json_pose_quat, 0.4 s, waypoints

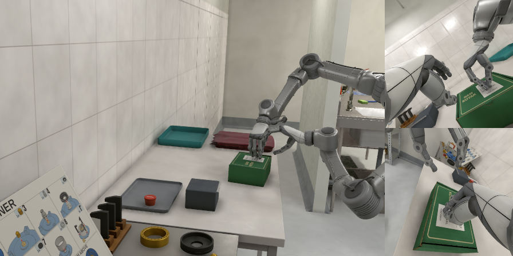R 624 -209 96, 0 10 -99, 49 86 9, 0, tips 18 48 132, 25 58 136, 6 54 134, -11 59 131. L 591 -105 175, 68 -23 -69, -66 22 -72, 54, tips 13 -16 134, 25 -86 135, 7 -86 135, -12 -86 132. Base. Camera 848 1550 626, 5 -97 -23, -100 -6 4
{"right": {"position": [0.624, -0.209, 0.096], "rotation": [0.014, -0.256, -0.965, -0.050], "gripper": 0.000, "thumb": [0.018, 0.048, 0.132], "index": [0.025, 0.058, 0.136], "middle": [0.006, 0.054, 0.134], "ring": [-0.011, 0.059, 0.131]}, "left": {"position": [0.591, -0.105, 0.175], "rotation": [0.228, -0.540, 0.746, -0.317], "gripper": 0.054, "thumb": [0.013, -0.016, 0.134], "index": [0.025, -0.086, 0.135], "middle": [0.007, -0.086, 0.135], "ring": [-0.012, -0.086, 0.132]}, "base": [0.000, 0.000, 0.000]}

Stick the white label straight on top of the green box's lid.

{"right": {"position": [0.600, -0.247, 0.146], "rotation": [0.014, -0.255, -0.965, -0.050], "gripper": 0.040, "thumb": [0.014, 0.023, 0.134], "index": [0.024, 0.079, 0.136], "middle": [0.006, 0.079, 0.135], "ring": [-0.011, 0.079, 0.132]}, "left": {"position": [0.590, -0.104, 0.175], "ring": [-0.011, -0.086, 0.132]}}
